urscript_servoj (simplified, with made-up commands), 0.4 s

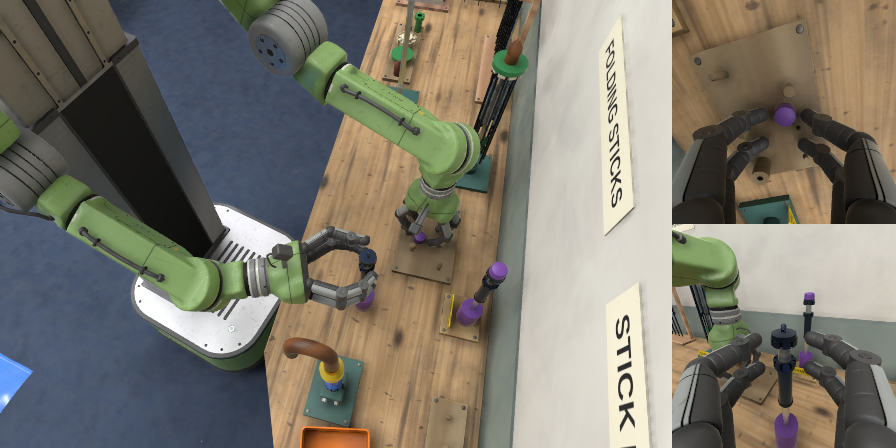R joints -1 -29 27 74 120 -45 -14, 514 -41 177, 79 61 -4, 61 -80 0, 45, tips 18 -30 147, 18 30 147, -18 30 146, -18 -30 147. L joints -6 17 20 45 30 -98 33, 558 150 25, 1 0 -100, -100 4 -1, 33, tips 18 25 147, 18 -24 146, -18 -24 147, -18 24 146. Torso joints 780. Base. Camera 633 -322 832, -26 43 -87, 88 48 -2
right: servoj([-0.0207, -0.5018, 0.4794, 1.2982, 2.1015, -0.7812, -0.2358])
right: rq_move(165)
right: set_thumb([0.018, -0.030, 0.147])
right: set_index([0.018, 0.030, 0.147])
right: set_middle([-0.018, 0.030, 0.146])
right: set_ring([-0.018, -0.030, 0.147])
left: servoj([-0.0986, 0.2947, 0.3574, 0.7843, 0.5259, -1.7164, 0.5805])
left: rq_move(189)
left: set_thumb([0.018, 0.025, 0.147])
left: set_index([0.018, -0.024, 0.146])
left: set_middle([-0.018, -0.024, 0.147])
left: set_ring([-0.018, 0.024, 0.146])
set_torso([0.780])
set_base([0.000, 0.000, 0.0000])

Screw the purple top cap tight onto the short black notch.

right: servoj([-0.0199, -0.5024, 0.4782, 1.2985, 2.1032, -0.7825, -0.2370])
right: rq_move(170)
right: set_thumb([0.018, -0.027, 0.147])
right: set_index([0.018, 0.027, 0.147])
right: set_middle([-0.018, 0.028, 0.146])
right: set_ring([-0.018, -0.027, 0.147])
left: servoj([-0.0982, 0.2953, 0.3561, 0.7835, 0.5259, -1.7147, 0.5788])
left: rq_move(193)
left: set_thumb([0.018, 0.022, 0.147])
left: set_index([0.018, -0.022, 0.146])
left: set_middle([-0.018, -0.022, 0.146])
left: set_ring([-0.018, 0.022, 0.147])
